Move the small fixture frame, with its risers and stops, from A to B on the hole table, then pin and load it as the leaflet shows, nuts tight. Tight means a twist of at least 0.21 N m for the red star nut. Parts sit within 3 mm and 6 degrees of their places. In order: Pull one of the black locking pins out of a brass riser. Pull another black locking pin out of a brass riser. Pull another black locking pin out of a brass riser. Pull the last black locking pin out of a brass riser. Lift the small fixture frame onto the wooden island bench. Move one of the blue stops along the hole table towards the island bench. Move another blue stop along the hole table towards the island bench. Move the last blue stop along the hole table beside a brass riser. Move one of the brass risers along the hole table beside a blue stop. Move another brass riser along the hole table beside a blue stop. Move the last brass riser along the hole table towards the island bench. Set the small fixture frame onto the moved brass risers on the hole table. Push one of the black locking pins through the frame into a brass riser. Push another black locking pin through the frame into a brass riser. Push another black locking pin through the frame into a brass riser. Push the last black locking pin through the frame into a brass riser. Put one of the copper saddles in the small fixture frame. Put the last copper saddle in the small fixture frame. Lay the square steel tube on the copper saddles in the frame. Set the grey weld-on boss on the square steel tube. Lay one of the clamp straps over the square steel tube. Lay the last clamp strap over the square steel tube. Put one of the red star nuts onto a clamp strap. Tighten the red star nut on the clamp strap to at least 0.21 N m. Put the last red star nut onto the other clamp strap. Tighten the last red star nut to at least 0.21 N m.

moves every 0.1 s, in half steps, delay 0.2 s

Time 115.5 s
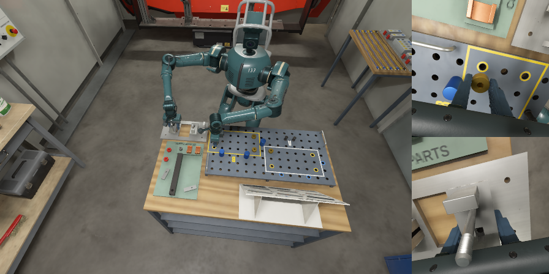C555 R439762457499600499400499510045e437682528 L509747415501600500510500599029e582683427

L500518500
hold
hold
hold
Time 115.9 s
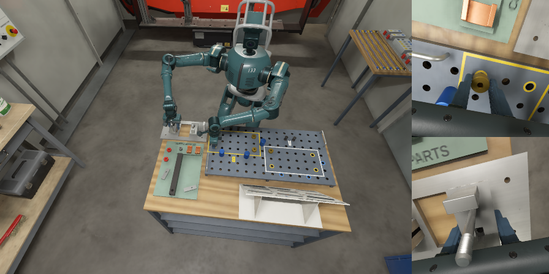C555 R439762457499600499400499510045e437682528 L508754416500600499510501599029e581686427

hold
hold
L503498500
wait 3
L500502500
L498506501
L500506503
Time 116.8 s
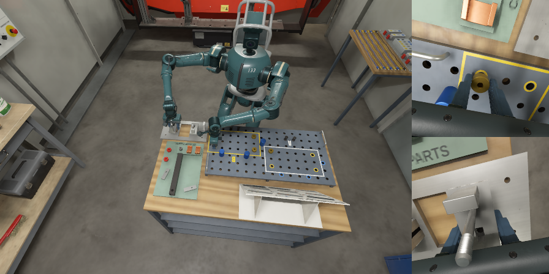C555 R439762457499600499400499510045e437682528 L508754416500600499510501599029e581686427

L501504502
L502504499
L502504499
hold
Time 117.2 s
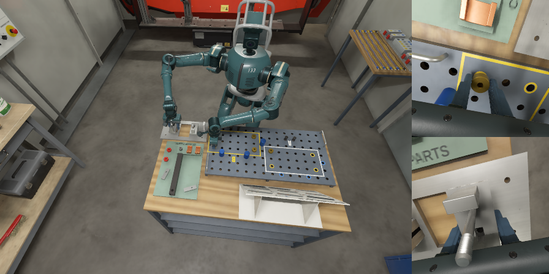C555 R439762457499600499400499510045e437682528 L508755416500600499510501599029e581687427

hold
L500510500
L500518500
L500516500
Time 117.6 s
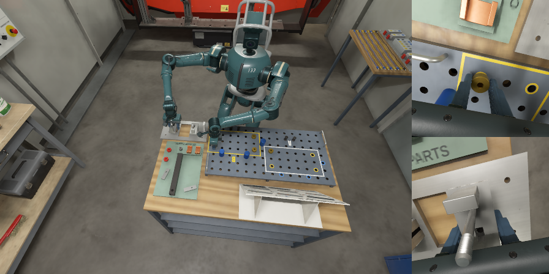C555 R439762457499600499400499510045e437682528 L508756416500600499510501599029e581687427

hold
hold
L501502502500500500511
hold
hold
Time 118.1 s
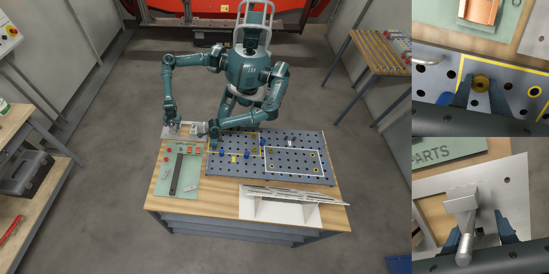C555 R439762457499600499400499510045e437682528 L508758416500600499510501599029e580688427

L502500499
L502486499
L503464500
L516440500
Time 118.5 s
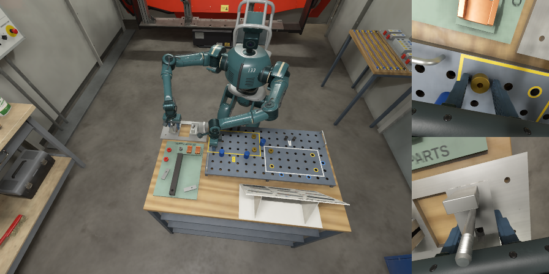C555 R439762457499600499400499510045e437682528 L508759416500600499510501599040e581689427

L537424497
L566430493
L588454492
L603480490500500500503
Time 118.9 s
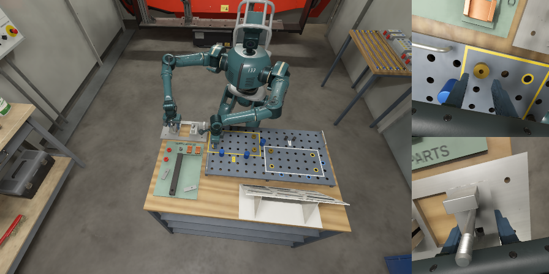C555 R439762457499600499400499510045e437682528 L511748415500600499510501599040e585683426

L607496489
L610502489e605492496
L610504489
L608504491
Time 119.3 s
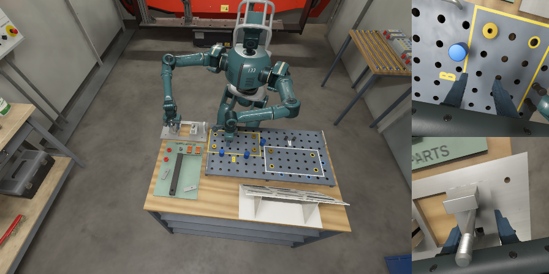C555 R439762457499600499400499510045e437682528 L531742413500600499510501599043e606678423

L610504489
L610504489502500499503
L610504489
L607504489
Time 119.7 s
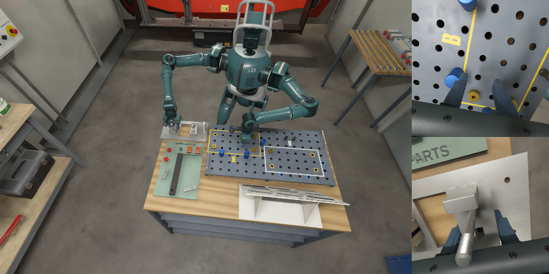C555 R439762457499600499400499510045e437682528 L554742411500600499510501599043e628678424

L610504489e589510542
L607508489
L604516489
L584526493
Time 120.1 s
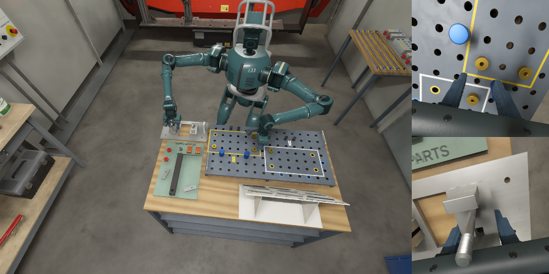C555 R439762457499600499400499510045e437682528 L577743409500600499510501599046e648681432

L554534495
L527530498
L510516499
hold
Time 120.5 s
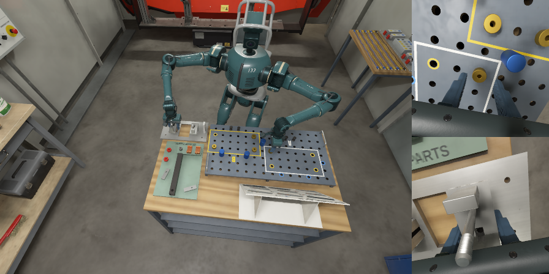C555 R439762457499600499400499510045e437682528 L594748407500600500510500599046e661686440

hold
hold
hold
L499518498
L499534498
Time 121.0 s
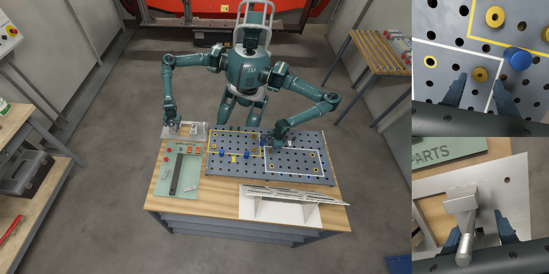C555 R439762457499600499400499510045e437682528 L595750407500600500510500599046e662687441

L500540500
L500534500
L501522502
hold
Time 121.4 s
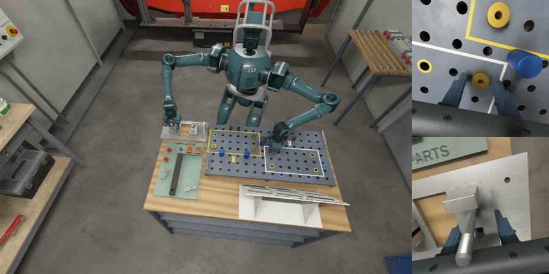C555 R439762457499600499400499510045e437682528 L595756407501600500510500599046e661688440

hold
L500498500500500500460
L500498500500500500460
L500500500500500500460
L500500500500500500463
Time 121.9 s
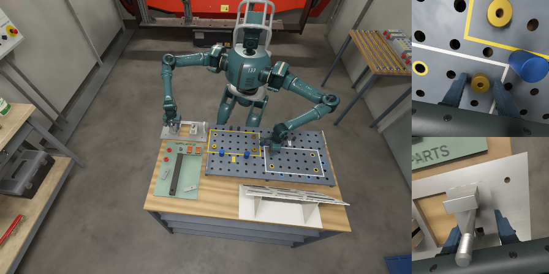C555 R439762457499600499400499510045e437682528 L595758407501600500510500599046e661688440

hold
hold
L501498502
L500478500
L496454501
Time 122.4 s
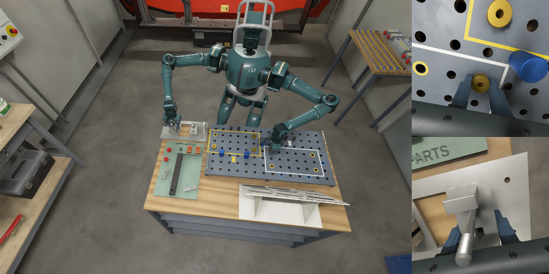C555 R439762457499600499400499510045e437682528 L595758407501600500510500599029e661688440

L477434510e489476494
L453426519e474468483
L426436530e454468468
L408458537e436468460
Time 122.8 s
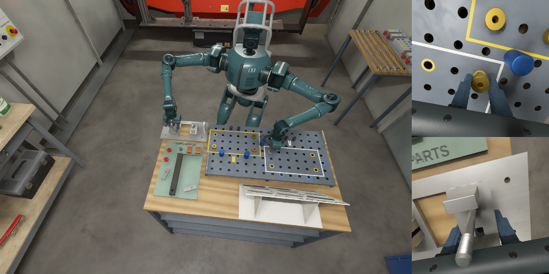C555 R439762457499600499400499510045e437682528 L593750407500600500510500599029e661686439

L398478541
L394488542
L395496541
L394500542
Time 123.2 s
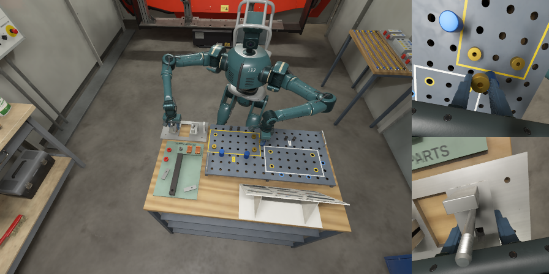C555 R439762457499600499400499510045e437682528 L575740415501600499510500599029e648679432

L395506544
L396508542e396488481
L394510542
L394510542
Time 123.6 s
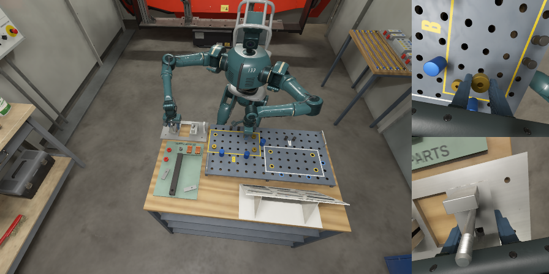C555 R439762457499600499400499510045e437682528 L550741425501600500510500599029e622676424

L396512542
L398516541
L401520538
L408524537
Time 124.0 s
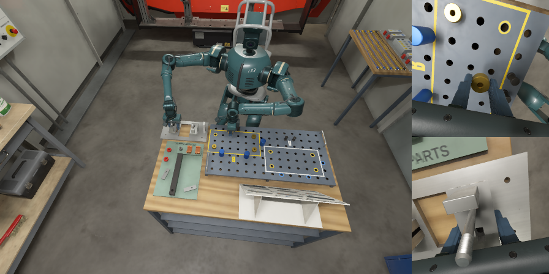C555 R439762457499600499400499510045e437682528 L530743432501600500510500599029e604676423

L433530526
L462534514
L485534505
L496528501
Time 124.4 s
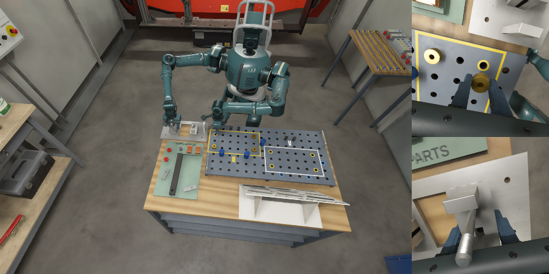C555 R439762457499600499400499510045e437682528 L512748440501600500510500599029e585680427

L502516499
hold
hold
hold
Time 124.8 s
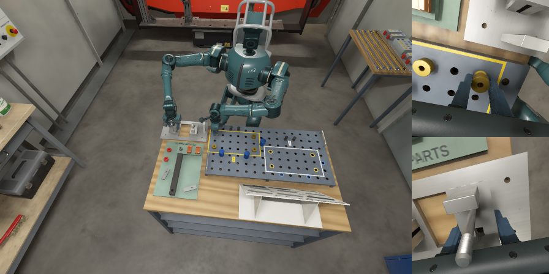C555 R439762457499600499400499510045e437682528 L510754440500600500510500599029e582683427

L501502502
L501506502e498494501
L501506502
L500504500
L500504500
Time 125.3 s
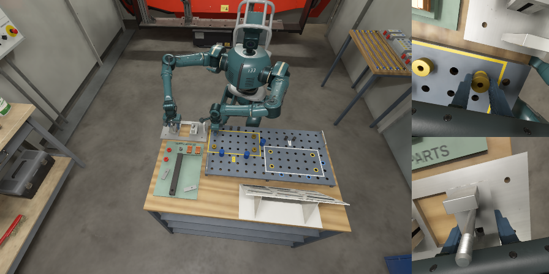C555 R439762457499600499400499510045e437682528 L510755440500600500510500599029e582683427

L500504500
L500506500
hold
hold
L500504503
L500502503
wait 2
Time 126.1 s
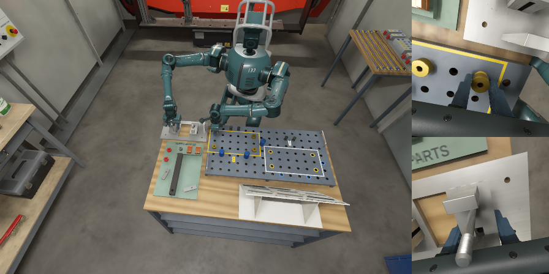C555 R439762457499600499400499510045e437682528 L510755440501600499510501599029e582683427

L500502503
L500502500
hold
hold
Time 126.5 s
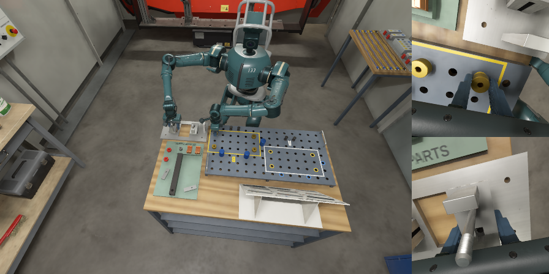C555 R439762457499600499400499510045e437682528 L510756441500600499510501599029e582683427

hold
L502510499
L502518499
L502514499
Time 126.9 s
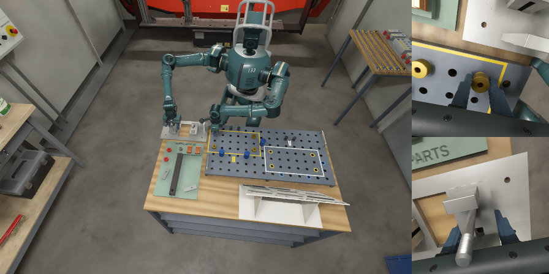C555 R439762457499600499400499510045e437682528 L510756441500600500510500599029e582683427

L500504500
hold
hold
L500504500500500500511
hold
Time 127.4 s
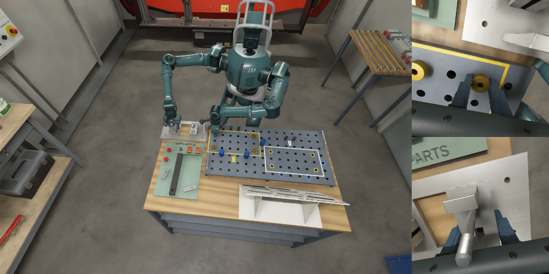C555 R439762457499600499400499510045e437682528 L510758441500600499510501599029e582685427

hold
hold
L498484501
L495460504
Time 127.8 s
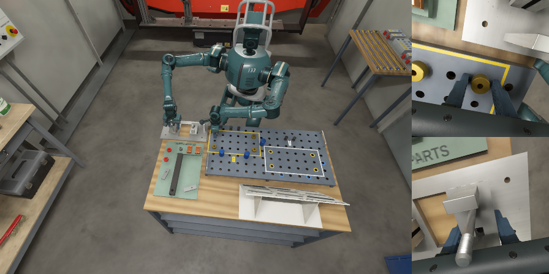C555 R439762457499600499400499510045e437682528 L510759440500600499510500599040e582685427

L481438511500500500503
L460424524
L441424536500500500504
L427432544
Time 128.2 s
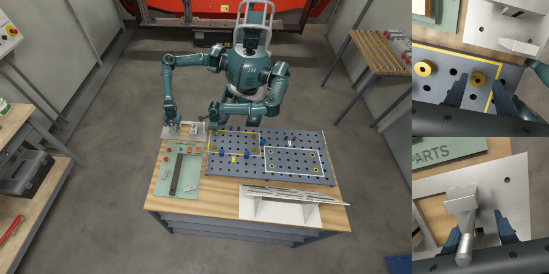C555 R439762457499600499400499510045e437682528 L507750442500600500510500599043e581681428

L435462541
L451494529
L475514514
L491512505
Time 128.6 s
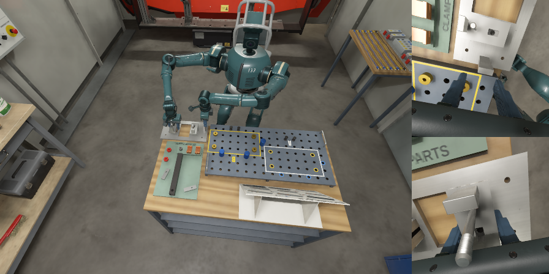C555 R439762457499600499400499510045e437682528 L494739450501600500510500599047e569676436

hold
hold
hold
L503514500
L503528500
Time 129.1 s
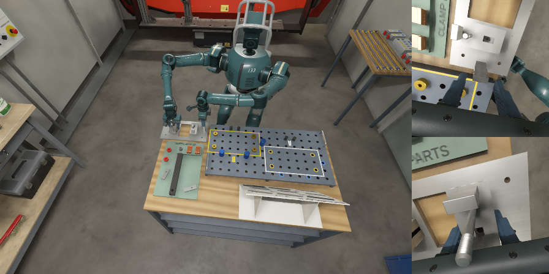C555 R439762457499600499400499510045e437682528 L492741452500600500510500599047e565678438

L503538500
L500540500
L501538502
L501530502
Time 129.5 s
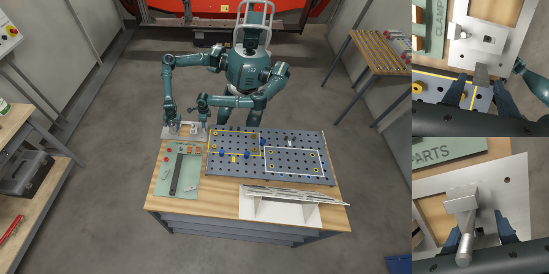C555 R439762457499600499400499510045e437682528 L492745451500600500510500599047e565680437

L500516500
hold
hold
L501500502500500500460
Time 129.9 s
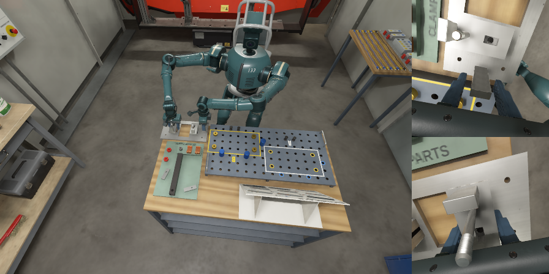C555 R439762457499600499400499510045e437682528 L492752452500600500510500599047e565684437

L501500502500500500460
L501500502500500500460
L500498500500500500467
hold
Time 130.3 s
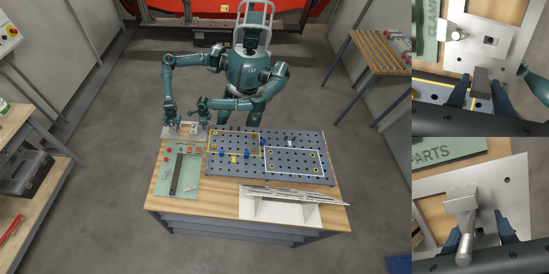C555 R439762457499600499400499510045e437682528 L492752452500600500510500599033e565684437

hold
R503492500 L500496500
R503476500 L502478499
R503454500 L502456499
R506430498 L506436498
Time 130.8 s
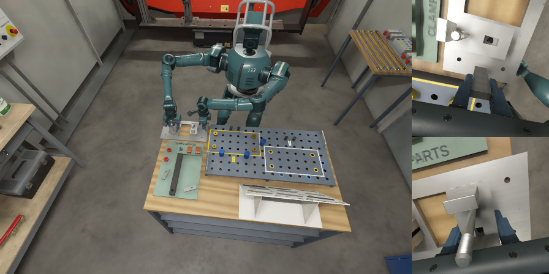C555 R439762457499600499400499510045e437682528 L492752452500600500510500599028e565684437

R515424495 L515426495
R536430487 L536430487
R557440480e514468480 L558440479
R574456475e519468470 L574458475
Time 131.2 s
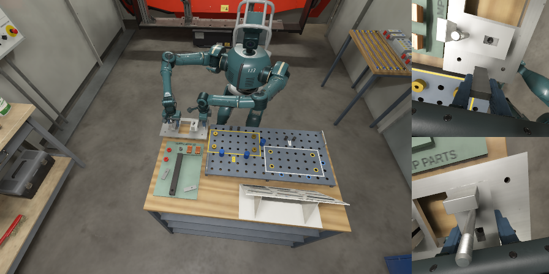C555 R441752457499600500401500510045e437678529 L493741451500600500510500599028e567678436

R580468473e521476463 L580468473
R583478473e523482459 L583478473
R583480473e526484456 L584480472
R584480472e529484454 L586480471
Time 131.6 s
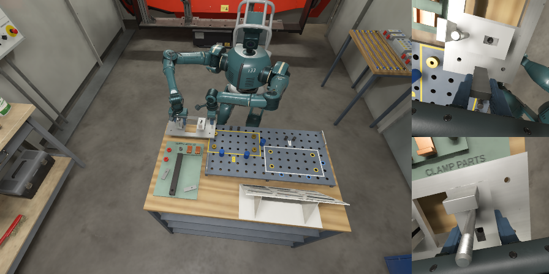C555 R455743452500600499401500510045e441672523 L507733446500600500510500599028e581673430

R583480470e532484454 L586480471
R581480472e535486451 L584482472
R581480472e537488452 L584482472
R584480472e543484452 L584482472
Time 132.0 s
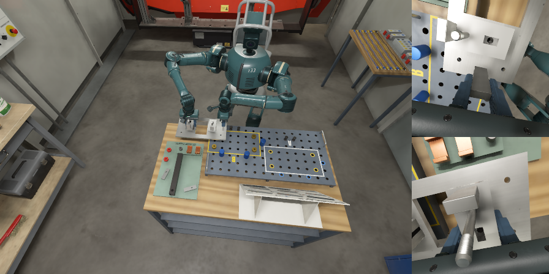C555 R472740445500600499401500510045e446669514 L524730440500600500511500599028e598671425

R583482470e546488452 L584482472
R583482470e549490452 L584484472e587498509
R581484472e550492454 L583486470e586500513
R584484472e556492454 L584486472e585506516
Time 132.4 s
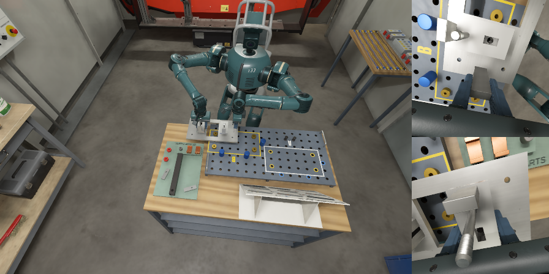C555 R492738438500600499400500510045e457667501 L544727433500600500510500599028e621671425

R584486472e557496456 L586488471e584512520
R583490470e560500456 L586492471e582516524
R579496472e561502460 L580498473e576518527
R561508479e549506468 L562510480e557518522
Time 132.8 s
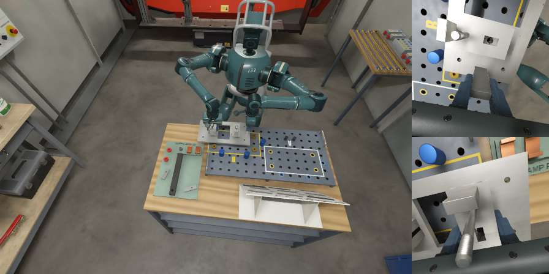C555 R507736432500600500401500510045e466667494 L559726427500600500511500599028e635673428

R539516487e531510478 L541516486e534516515
R517510496e515506490 L519512494e517510507
R504500499e506500498 Le504502502
Re501496502
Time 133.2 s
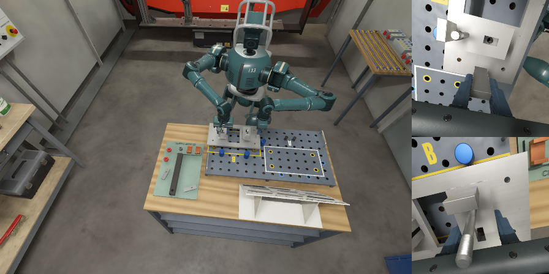C555 R520739427500600500401500510045e476669486 L573728422500600500511500599028e647677432

hold
hold
hold
L500494503
R500492500
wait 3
